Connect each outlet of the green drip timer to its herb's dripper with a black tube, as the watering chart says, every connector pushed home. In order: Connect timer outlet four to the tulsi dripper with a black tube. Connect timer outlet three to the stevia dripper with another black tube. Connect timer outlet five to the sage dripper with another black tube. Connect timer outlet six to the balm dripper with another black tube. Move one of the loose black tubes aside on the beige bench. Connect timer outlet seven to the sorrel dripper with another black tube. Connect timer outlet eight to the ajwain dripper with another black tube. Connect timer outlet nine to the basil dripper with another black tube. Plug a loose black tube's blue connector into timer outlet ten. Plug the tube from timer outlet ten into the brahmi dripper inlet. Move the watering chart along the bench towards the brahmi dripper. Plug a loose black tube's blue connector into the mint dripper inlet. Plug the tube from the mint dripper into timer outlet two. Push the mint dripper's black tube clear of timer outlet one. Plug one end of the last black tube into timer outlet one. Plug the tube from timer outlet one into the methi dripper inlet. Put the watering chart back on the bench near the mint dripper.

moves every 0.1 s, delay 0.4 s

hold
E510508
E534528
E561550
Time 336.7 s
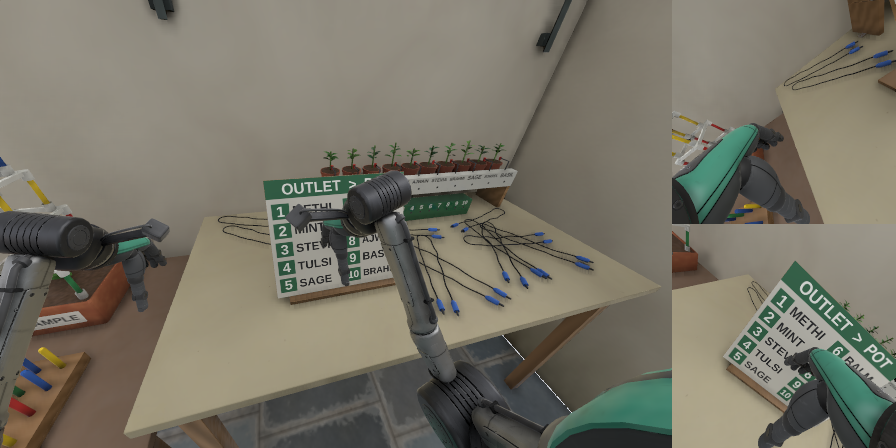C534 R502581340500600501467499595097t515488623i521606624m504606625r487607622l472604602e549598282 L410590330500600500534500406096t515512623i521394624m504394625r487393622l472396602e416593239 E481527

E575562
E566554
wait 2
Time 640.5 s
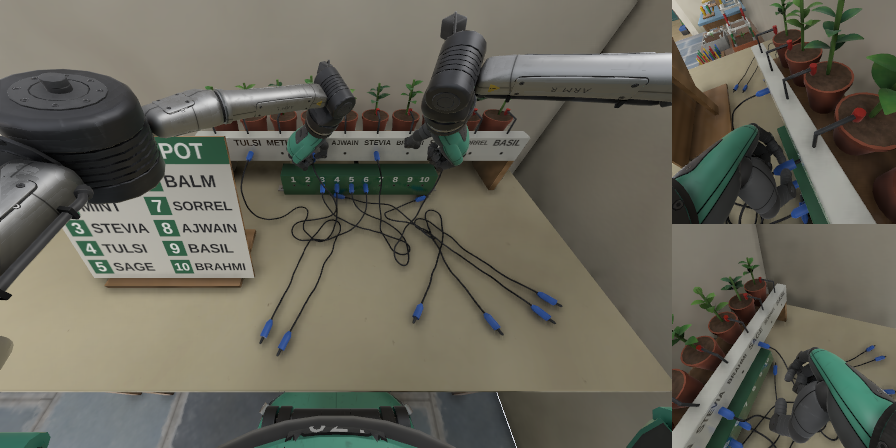C550 R545568358471580552595530507015t517526607i518568608m506544574r490540566l478539559e602512282 L484588380523591536597475500002t518466607i518444609m507455562r490457556l478458551e441527301 E500543

L502498507i506523481
L502498508t503477486
L502498510
L502498511
L502498511t504477484i505523482
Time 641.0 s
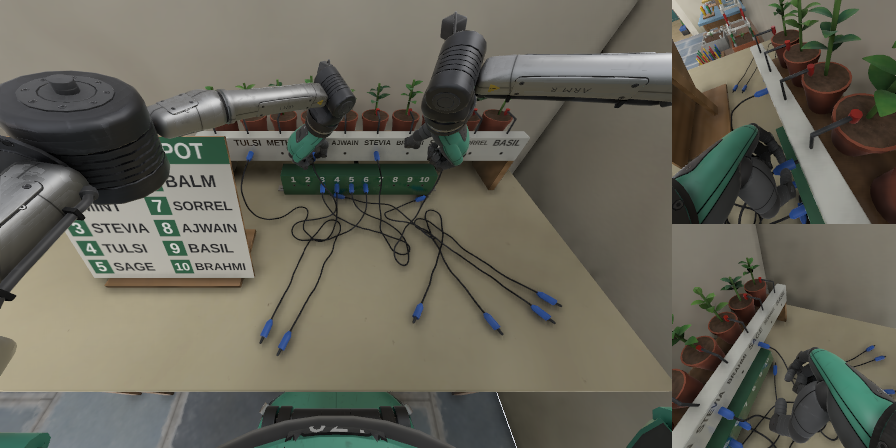C550 R545567358471580552595530507015t517526607i518568608m506544574r490540566l478539559e602512282 L484588381523591536597476500002t518466607i518444609m507455563r490457556l478458551e443528301 E500543

hold
hold
hold
hold
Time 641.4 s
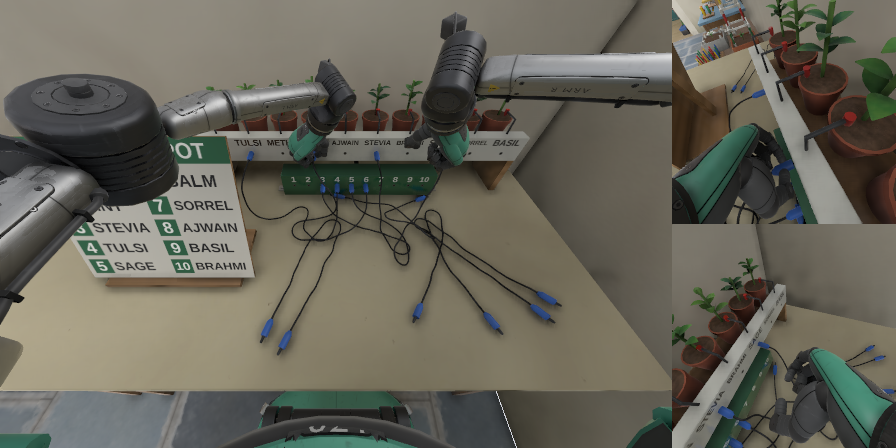C550 R545567358471580552595530507015t517526607i518568608m506544574r490540566l478539559e602512282 L484588383523591536597475500001t516465607i518443609m507455563r490457556l478458551e445528301 E500543

hold
L501498504
L501498501
L500498499
L500498497
hold
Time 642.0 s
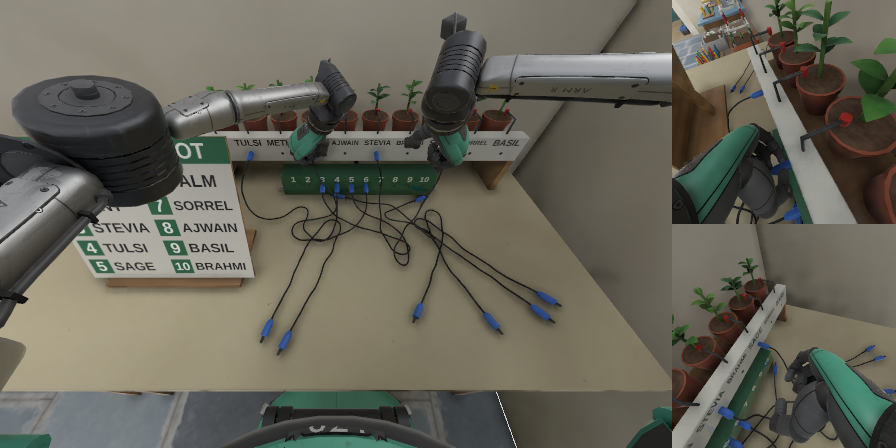C550 R545567358471580552595530507015t517526607i518568608m506544574r490540566l478539559e602512282 L484588384523591536597476500001t515464607i518442610m507455563r490457556l478458551e446529301 E500543

hold
L501498498
hold
L500499499
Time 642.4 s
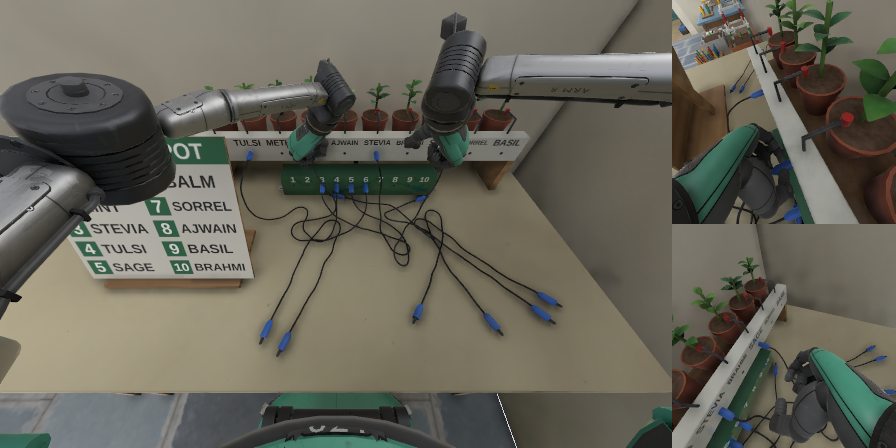C550 R545568358471580552595530507015t517526607i518568608m506544574r490540566l478539559e602512282 L484588383523590536597475500001t516465607i519443610m507455563r490457556l478458551e444528300 E500543

hold
hold
hold
L500499499
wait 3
Lt504478485i505522483
Lt502489494i502512493
Lt500501500i500501500
Li500499500
Lt500502500i500498500
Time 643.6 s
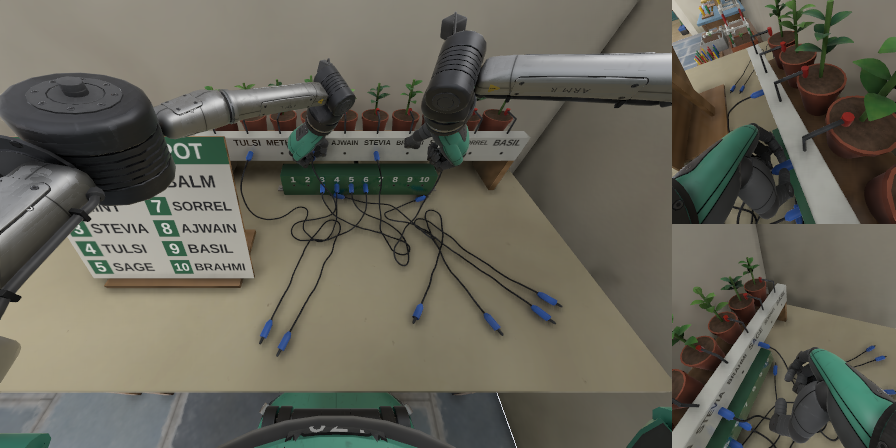C550 R545568358471580552595530507015t517526607i518568608m506544574r490540566l478539559e602512282 L484588383523590536597475500001t516465607i519443610m507455563r490457556l478458551e444528301 E500543

Lt500502500i500498500
L500500500t500503500i500497500
Lt500508500i498490498m500501504r500501502l500500502
Lm500502507r500502506l501502505
Lt501504499i499494498m500502508r500501505l501503505
